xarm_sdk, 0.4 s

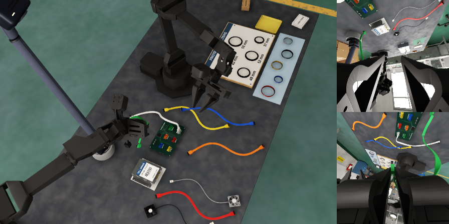R 202 82 288, 5 75 -66, -91 -24 -34, 5. L 323 230 294, -9 -78 -63, 96 -24 16, 29. Camera 643 -285 1234, -35 40 -85, 82 57 -7
right.set_servo_cartesian([202.2, 82.4, 287.5, -152.5, 42.1, -55.9])
right.set_gripper_position(69)
left.set_servo_cartesian([322.6, 229.9, 293.8, 165.3, 49.7, 64.6])
left.set_gripper_position(379)

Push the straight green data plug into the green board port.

right.set_servo_cartesian([174.2, 94.9, 226.9, -169.0, 45.9, -73.2])
right.set_gripper_position(0)
left.set_servo_cartesian([308.2, 283.2, 244.6, 176.3, 54.7, 97.4])
left.set_gripper_position(375)
